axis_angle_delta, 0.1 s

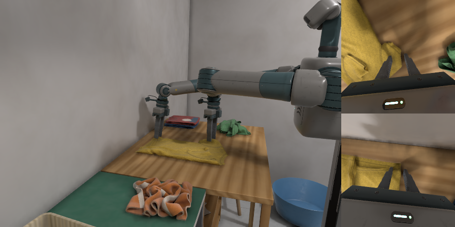R 798 -160 785, 10 6 -99, -4 -100 -6, 38. L 505 -208 786, 0 7 -100, -28 -96 -6, 44. Base. Camera 334 1135 1254, 28 -93 -24, -96 -29 1

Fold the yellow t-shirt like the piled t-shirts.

right position: -0.1 0.0 -0.3
left position: -0.1 -0.1 -0.3
base: 0.0 0.0 0.0
